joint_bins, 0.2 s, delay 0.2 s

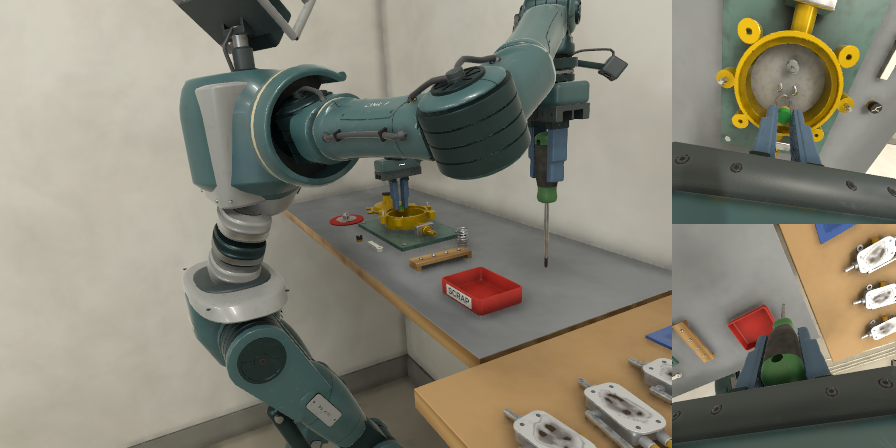R joints 109 90 -87 118 -79 111 -131, 319 -418 229, -2 -1 -100, -32 -95 2, 32. L joints 87 34 -95 108 86 -84 -22, 416 104 68, 0 0 -100, -99 11 0, 15. Torso joints 399. Base. Camera -234 -866 380, 41 87 -29, 88 -46 -11

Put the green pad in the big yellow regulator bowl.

128 128 128 128 128 128 128 0 128 128 128 128 127 128 128 28 128 128 128 128
